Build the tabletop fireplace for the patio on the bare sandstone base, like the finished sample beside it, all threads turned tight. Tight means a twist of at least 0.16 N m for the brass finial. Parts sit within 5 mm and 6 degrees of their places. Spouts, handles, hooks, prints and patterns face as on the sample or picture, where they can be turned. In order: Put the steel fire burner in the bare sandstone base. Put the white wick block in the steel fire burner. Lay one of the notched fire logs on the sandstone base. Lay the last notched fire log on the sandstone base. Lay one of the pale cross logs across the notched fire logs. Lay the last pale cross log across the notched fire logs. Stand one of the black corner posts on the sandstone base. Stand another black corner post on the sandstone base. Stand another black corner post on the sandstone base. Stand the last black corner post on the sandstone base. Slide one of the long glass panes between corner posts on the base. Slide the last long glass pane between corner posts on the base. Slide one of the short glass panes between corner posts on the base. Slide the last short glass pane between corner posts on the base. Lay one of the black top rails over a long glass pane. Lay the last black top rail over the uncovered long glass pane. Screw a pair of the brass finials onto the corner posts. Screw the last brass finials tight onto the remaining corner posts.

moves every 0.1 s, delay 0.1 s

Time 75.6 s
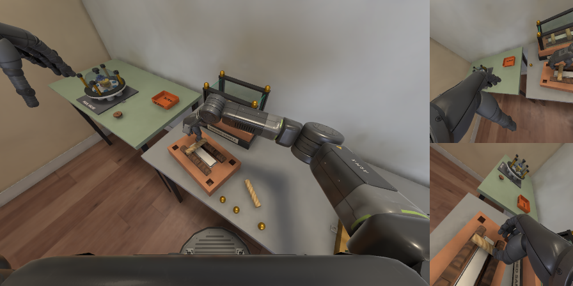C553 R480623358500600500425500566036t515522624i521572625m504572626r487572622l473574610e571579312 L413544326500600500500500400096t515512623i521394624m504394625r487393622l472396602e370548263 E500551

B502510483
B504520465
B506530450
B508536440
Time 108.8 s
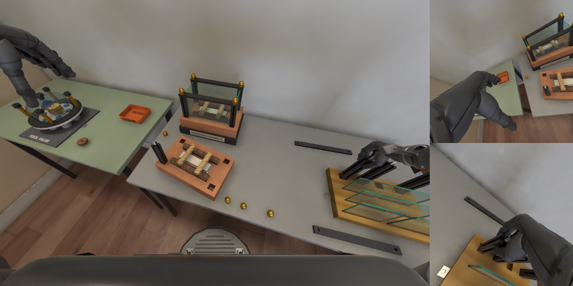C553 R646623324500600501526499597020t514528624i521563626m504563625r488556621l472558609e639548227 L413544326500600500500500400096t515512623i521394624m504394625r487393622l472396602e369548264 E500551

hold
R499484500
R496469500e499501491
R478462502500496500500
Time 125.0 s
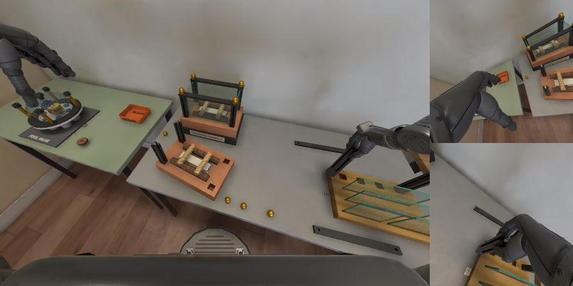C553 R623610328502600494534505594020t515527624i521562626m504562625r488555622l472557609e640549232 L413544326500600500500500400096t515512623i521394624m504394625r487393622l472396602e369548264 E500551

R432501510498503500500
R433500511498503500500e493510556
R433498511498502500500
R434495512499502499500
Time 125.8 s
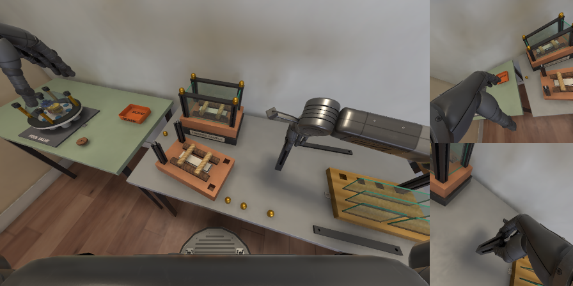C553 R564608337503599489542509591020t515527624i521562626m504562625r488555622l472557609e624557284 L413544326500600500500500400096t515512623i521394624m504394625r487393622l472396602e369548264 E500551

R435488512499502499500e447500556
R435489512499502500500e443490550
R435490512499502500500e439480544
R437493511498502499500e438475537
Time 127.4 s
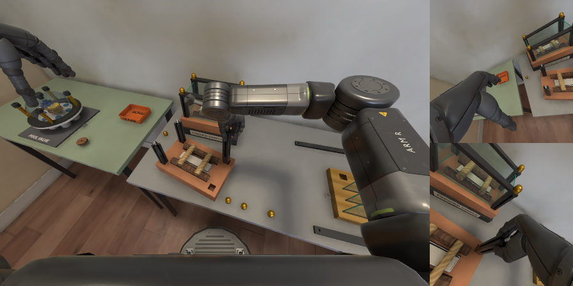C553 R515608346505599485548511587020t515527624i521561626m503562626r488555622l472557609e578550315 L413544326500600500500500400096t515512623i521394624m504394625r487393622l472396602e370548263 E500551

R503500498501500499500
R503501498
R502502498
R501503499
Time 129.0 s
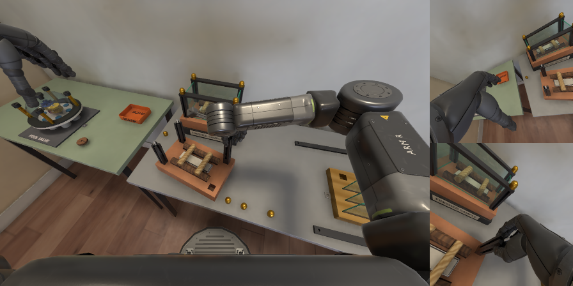C553 R517612342502600500547499588020t516527624i522561626m504562626r488555622l472557609e581552315 L413544326500600500500500400096t515512623i521394624m504394625r487393622l472396602e370548263 E500551

R502508496
R501508499
R501509499
R501509499
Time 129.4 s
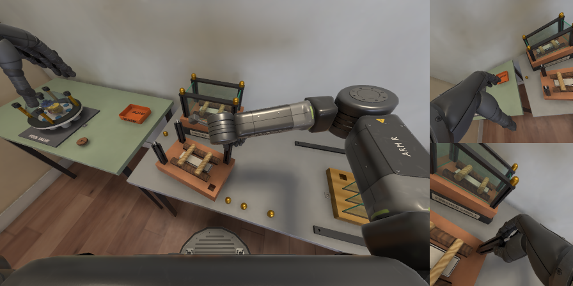C553 R517616341502600502547497588020t516527624i522561626m504562626r488555622l472557609e582554314 L413544326500600500500500400096t515512623i521394624m504394625r487393622l472396602e370548263 E500551

R501508499e498501501
R501506499
R501503499i498481492
R501502499
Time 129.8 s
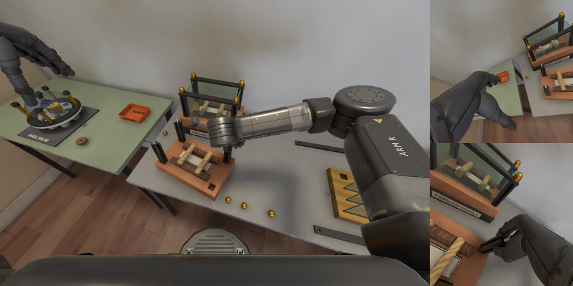C553 R517619341502600502547497588020t516527624i522561626m504562626r488555622l472557609e582555314 L413543326500600500500500400096t515512623i521394624m504394625r487393622l472396602e370548264 E500551

hold
hold
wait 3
R501498498
R503498497
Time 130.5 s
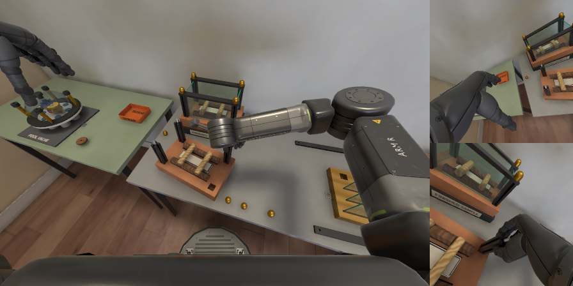C553 R517619341502600502547497588020t516527624i522561626m504562626r488555622l472557609e581555314 L413543326500600500500500400096t515512623i521394624m504394625r487393622l472396602e370548264 E500551

hold
R502498499
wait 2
Rt504522493m500495498
Rt502511498i498491497m500498499
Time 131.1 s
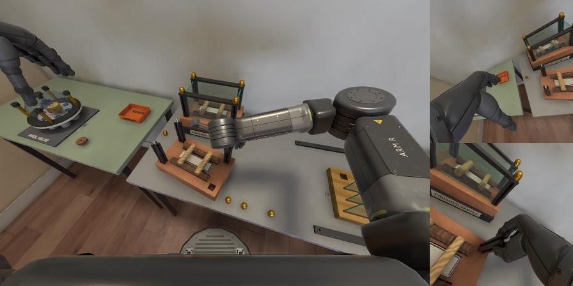C553 R517619340502600502547497588020t516527625i522561626m504562626r488555622l472557609e582555314 L413543326500600500500500400096t515512623i521394624m504394625r487393622l472396602e370548264 E500551

Rt499500500i500501500m500501500
Rt500499500r500501500l500501500
Rt500499500i501501500m500502500r500502500l500502500
Rt500499500i500501500m500502500r500503500l500503500
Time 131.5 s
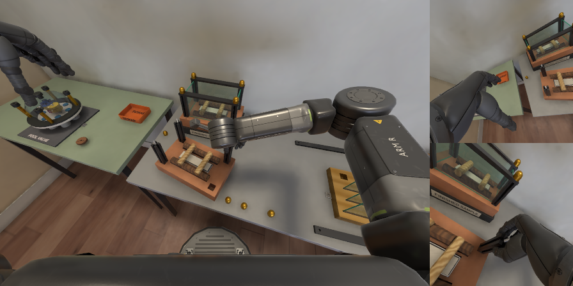C553 R517619340502600502547497588024t515524625i522563626m504563626r488555622l472557609e582555314 L413543326500600500500500400096t515512623i521394624m504394625r487393622l472396602e370548264 E500551

R501498499t500497500i500503500m500503500r500504500l500504500
R501497499t500493499i499512499m500509500r500512500l500511500
R501494499t500489500i499515499m500513500r500517500l500519501
R501488499t500488499i499516499m500515499r500521500l500517501
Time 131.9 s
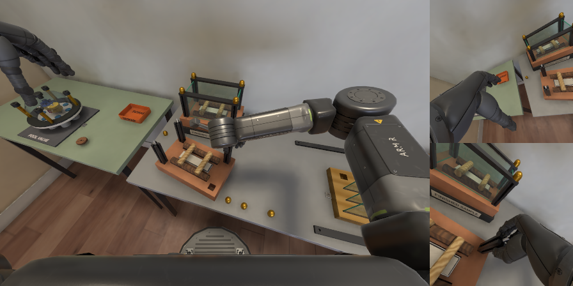C553 R517619340502600502547497588034t515520624i522570626m504569626r488563622l472565609e582554314 L413543326500600500500500400096t515512623i521394624m504394625r487393622l472396602e370548264 E500551

R501482499t500493500l501513500
R501476499i500504500r500509500l500508499
R503472498m500502500
R512473495t500501500l500503500
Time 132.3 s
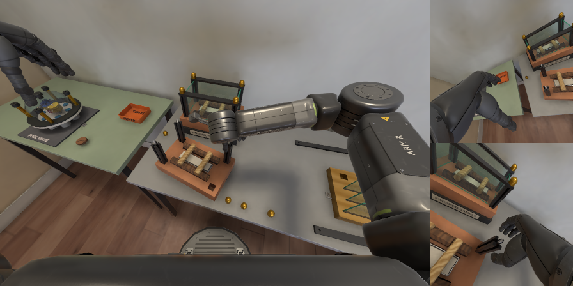C553 R517612340502600502547497588056t515511624i521582625m504581625r488581622l473581610e583552314 L413543326500600500500500400096t515512623i521394624m504394625r487393622l472396602e370548264 E500551

R524478492500499500500e523476491 Le500500498
R540485489e539472483
R553490488500498501500e549482474 Le499499498
R561495486499498500500e558494466
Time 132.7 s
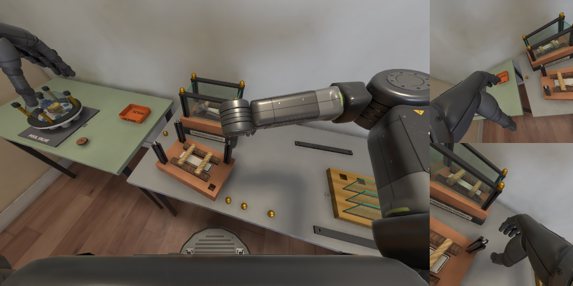C553 R526604338502600503546497589055t515512624i521582626m504582625r488582622l473584609e592543310 L413544326500600500500500400096t515512623i521394624m504394625r487393622l472396602e370549264 E500551

R564496487499498500500e561499457
R565499487499498500500e561502448
R565501487500498500500e557509440
R564499487500498500500
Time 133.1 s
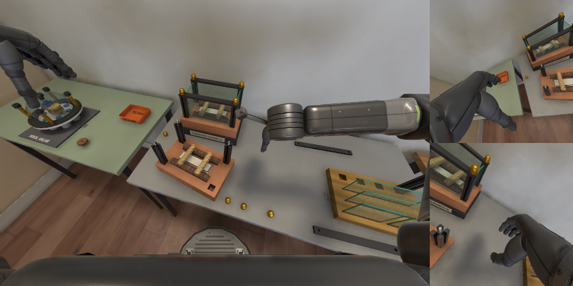C553 R555603332501600502543498590055t515512624i521582626m504582625r488582622l473584610e623543286 L413544326500600500500500400096t515512623i521394624m504394625r487393622l472396602e370549264 E500551

R565501487500498500500
R566501488
R565501488500498500500
R565501489
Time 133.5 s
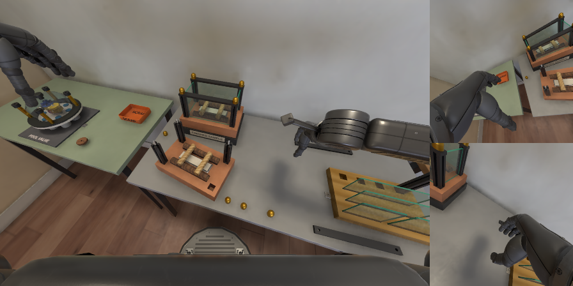C553 R578603328501600502541498591055t515512624i521582626m504582625r488582622l473584610e635547263 L413543326500600500500500400096t515512623i521394624m504394625r487393622l472396602e369548264 E500551

R565501489499498499500
R565500489499498499500
R564500489500498500500
R564500489500498500500e495509451
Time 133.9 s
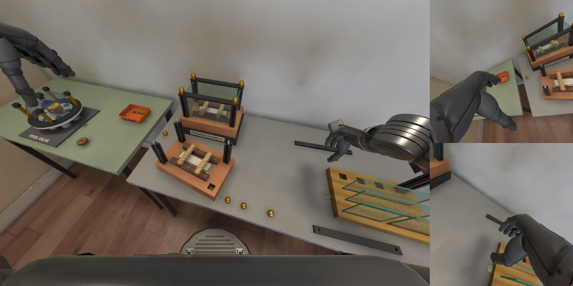C553 R608604322501600501538499593055t515512624i521582626m504582625r488582622l473584610e640553229 L413543326500600500500500400096t515512623i521394624m504394625r487393622l472396602e369548264 E500551

R564500490500498500500e494510461
R564499490500498500500e494507470
R565499490500498499500e495504479
R565499491499498499500e496504485 Le500498497
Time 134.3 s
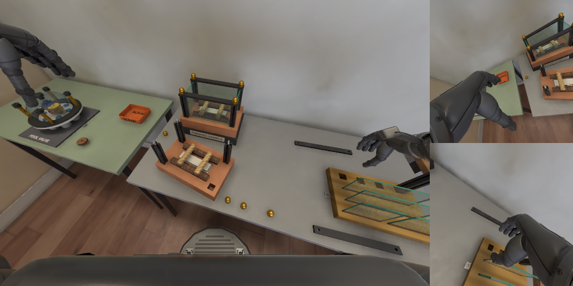C553 R635604318500600501535499594055t515512624i521582626m504582625r488582622l473584610e637555216 L413543326500600500500500400096t515512623i521394624m504394625r487393622l472396602e369549265 E500551

R565499491499498500500
R563498491500498500500
R564500491500497499500
R563500491500497499500e503500511
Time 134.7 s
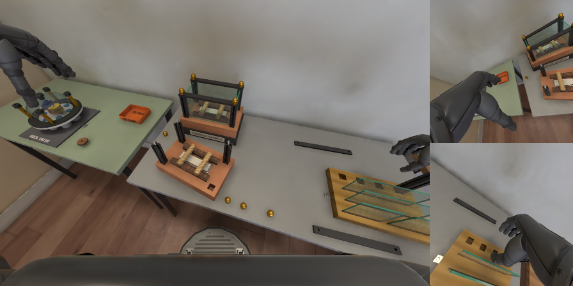C553 R662604314499600501533500595055t515512624i521582626m504582625r488582622l473584610e637556215 L413544326500600500500500400096t515512623i521394624m504394625r487393622l472396602e369548264 E500551

R563501491500498499500e504502517
R559503492499498499500
R552506493499498499500
R540511495500498499500
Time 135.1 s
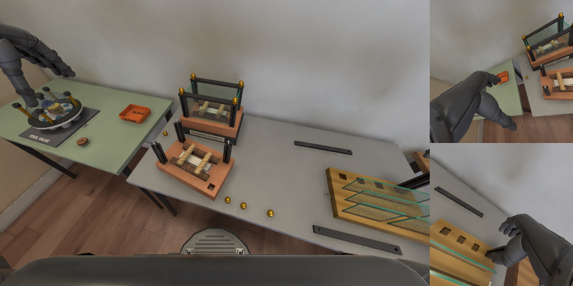C553 R687605310499600500529500596055t515512624i521582626m504582625r488582622l473584610e639555224 L413543326500600500500500400096t515512623i521394624m504394625r487393622l472396602e369548264 E500551

R528513496500498499500
R515509498
hold
hold
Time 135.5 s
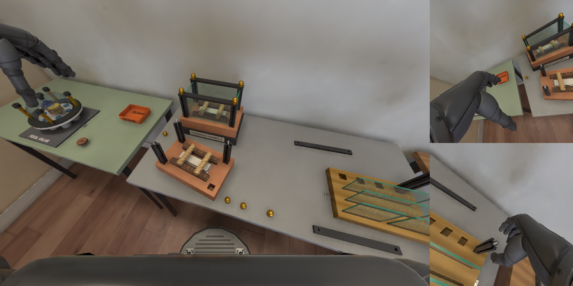C553 R697609308500600500527500596055t515512624i521582626m504582625r488582622l473584610e639554229 L413544326500600500500500400096t515512623i521394624m504394625r487393622l472396602e369548264 E500551

hold
hold
hold
R498499502
R497499502
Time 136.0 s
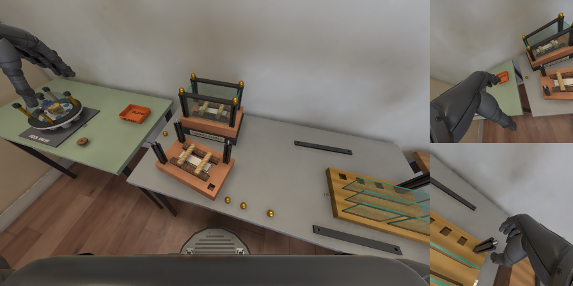C553 R697609308500600500527500596055t515512624i521582626m504582625r488582622l473584610e639554229 L413544326500600500500500400096t515512623i521394624m504394625r487393622l472396602e369548264 E500551

hold
hold
hold
R499507501t500505500i500495500m500495500r500495500l500496500
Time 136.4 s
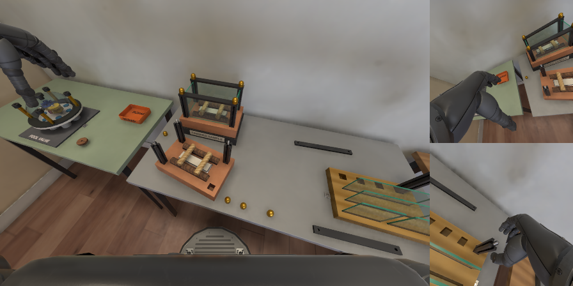C553 R696609309500600500527500596055t515512624i521582626m504582625r488582622l473584610e639554229 L413544326500600500500500400096t515512623i521394624m504394625r487393622l472396602e369548264 E500551

R499517501
R499524501t500505500i500495500m500495500r500495500
R499525501t500504500i500495500m500495500r500495500l500497500
R499522501t500504500i500495500m500495500r500495500l500497500
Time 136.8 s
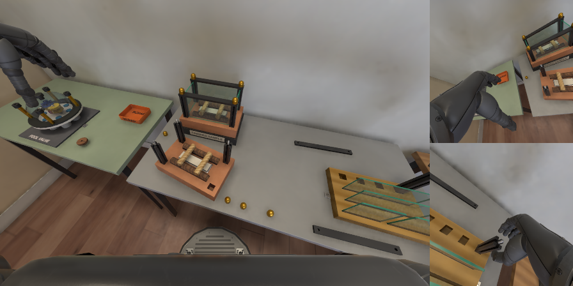C553 R696618309500600500527500596044t516517624i521576626m504576625r488576622l473580610e639554231 L413544326500600500500500400096t515512623i521394624m504394625r487393622l472396602e369548264 E500551

R499516501i500494500m500495500r500495500l500497500
R499508500t499504500i500494500m500495500r500495500l500497500
Rt499504500i500494500m500495500r500495500l500497500
Rt500504500i500494500m500495500r500495500l500496500
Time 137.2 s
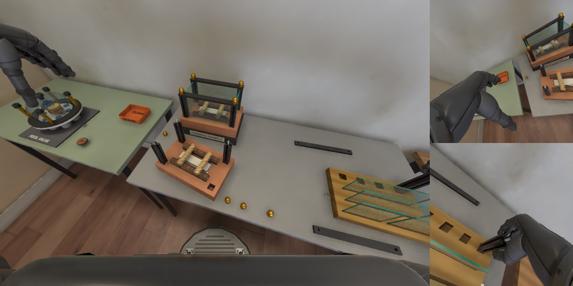C553 R696623309500600500527500596034t515521624i521569626m504570625r488571622l473576610e640554232 L413544326500600500500500400096t515512623i521394624m504394625r487393622l472396602e369548264 E500551

Rt500504500i500494500m500495500r500494500l500496500
Rt500504500i500494500m500495500r500494500l500496500
Rt500504500i500494500m500495500r500494500l500496500
Rt500499500i500499500m500495500r500494500l500495500
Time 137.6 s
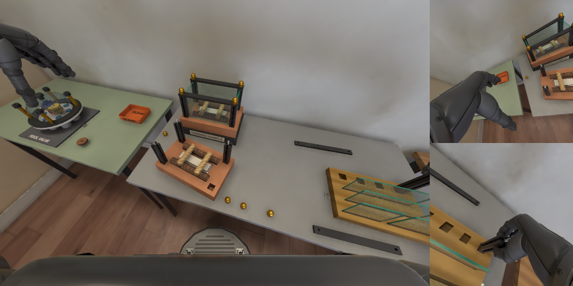C553 R696623309500600500527500596024t515525625i521563626m504564625r488564622l472572610e640554232 L413544326500600500500500400096t515512623i521394624m504394625r487393622l472396602e369548264 E500551

Rt500499500m500495500r500494500l500495500
Rt501506499i499495499m500500499r500495500l500492500
Rt501517496i499490497m500499499l500490500
Rt502524493i499488496m500498498
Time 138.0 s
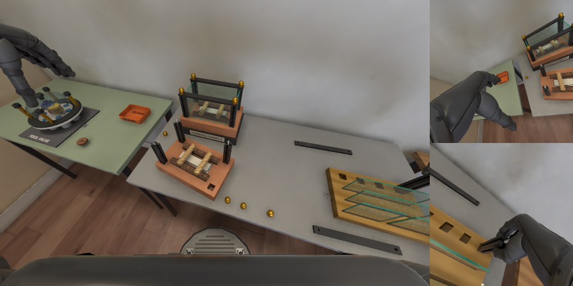C553 R696623309500600500527500596023t515524625i521562626m504562625r488557622l472564610e640554232 L413544326500600500500500400096t515512623i521394624m504394625r487393622l472396602e369548264 E500551

Rt501518496i500490497
Ri499488497m500496499
Ri499488496m500495498
Rt502515496i499487496
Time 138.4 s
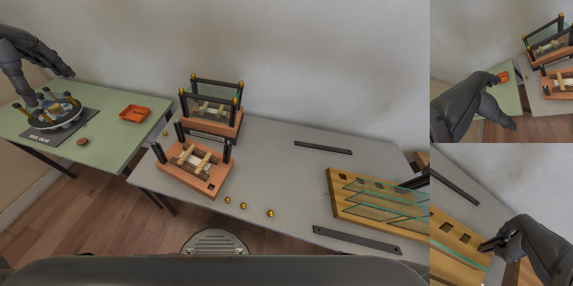C553 R696623309500600500527500596020t514527624i521562626m504563625r488556622l472558610e640554232 L413544326500600500500500400096t515512623i521394624m504394625r487393622l472396602e369548264 E500551

R499491501
R499475501
R487465504
R467465509500501501500e498506478
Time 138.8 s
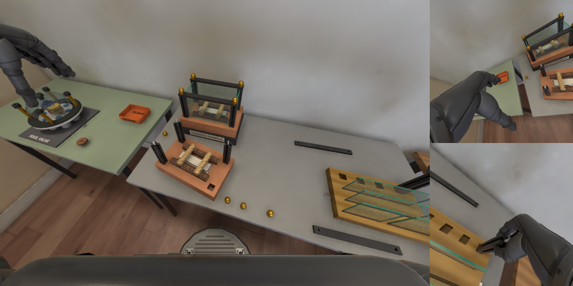C553 R695615309500600500527500596020t514527624i521562626m504562625r488556622l472558610e639554229 L413544326500600500500500400096t515512623i521394624m504394625r487393622l472396602e369548264 E500551

R450471514t503518495
R440476517500502501500t503521494i499486495
R436482517499502502500t503523492i499484494m500494498
R434485518499502502500
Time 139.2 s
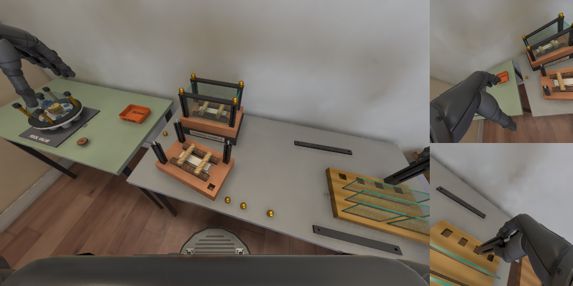C553 R672606315499600500529501596020t515527624i521562626m504562625r488556622l472558610e638555220 L413544326500600500500500400096t515512623i521394624m504394625r487393622l472396602e369548264 E500551

R434486518499502502500t503522493
R434487517499503503500e501499505
R433488517e502499510
R434489515500502502500e502498514
